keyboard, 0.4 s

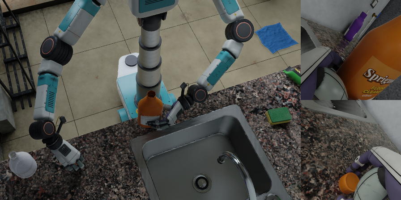R -278 1317 432, 0 100 0, 80 0 -60, 49, tips 16 15 121, 23 78 123, 5 81 123, -12 70 119, -27 75 107. L 33 1238 596, -96 26 6, 6 0 100, 53, tips 14 -8 124, 19 -76 123, 3 -77 124, -13 -76 120, -29 -73 108. Camera 2249, 2 88 48, 100 -2 0

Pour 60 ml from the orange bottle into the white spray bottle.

R> z29 thumb 0 -12 1 index -2 12 -1 middle 0 13 1 ring -1 18 -1 little 0 11 -4 L> x15
